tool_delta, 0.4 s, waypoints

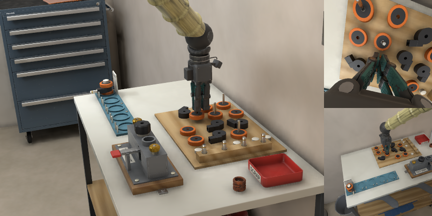R 91 624 1546, 0 100 0, 29 0 -96, 7. Camera 686, -2 38 93, 100 6 0

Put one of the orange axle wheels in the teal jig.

R479468467500500501494
